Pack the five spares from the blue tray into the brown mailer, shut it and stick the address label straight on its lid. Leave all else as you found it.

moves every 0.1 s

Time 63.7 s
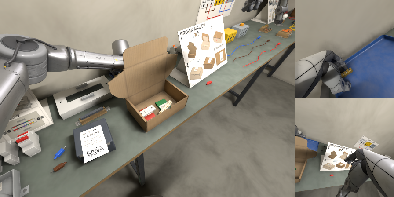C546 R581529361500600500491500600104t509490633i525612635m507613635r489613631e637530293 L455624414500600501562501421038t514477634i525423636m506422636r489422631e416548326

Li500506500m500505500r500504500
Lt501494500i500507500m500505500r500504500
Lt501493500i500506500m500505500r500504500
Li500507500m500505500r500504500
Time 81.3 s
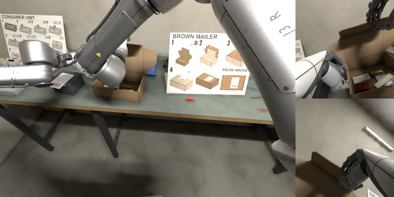C546 R471564391507550587504413549024t515530634i524572634m506568635r489567631e523499319 L432595381537592513497515401030t515472635i525426636m506426636r488426631e359536280

R510480468497500502500t499495500i500506500r500508500 L484457521497499495500
R518481468495500504500t500499500 L482458526496499494500
R526485475491500508500 L483459528495499493500
R531492487488500511500i500499501 L484460528495498493500
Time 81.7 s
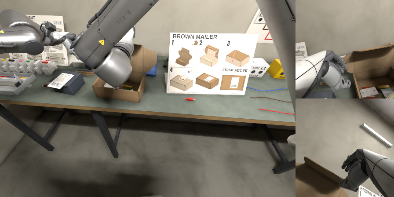C546 R479558379502558582511419557031t515527634i525574635m507573635r489574631e533489315 L424578393546589508500509400029t515472635i525426636m506426636r488426631e364524282

R533497495487500513500 L487465532495499493500
R533499498486500513500 L491473538494499492500
R533499498485500513500 L497485539494499492500
R533499498485499513500 L502496534496499494500
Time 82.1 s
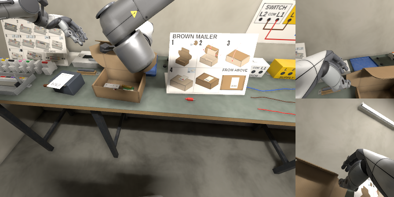C546 R492558378490573568524436573030t515527634i524574636m507573635r489574631e555484316 L421569408556583501501500400029t515472635i525426636m506426636r488426631e371524293

R532500498486499513500e560507500 L504502522498499497500e520510525
R530500500486500513500e559513500 L503501509
R526502505486500513500e552515499
R522505511486499513500e544516499
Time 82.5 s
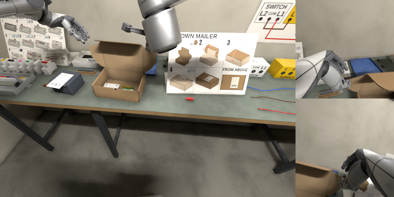C546 R502559379475582552534457584030t515527634i524574636m507573635r489574631e578487315 L421569412557582501502499400029t515472635i525426636m506426636r488426631e376526299

R517510518486499513500e536518502
R514512523486499514500
R511514526486499513500
R511514526486499513500
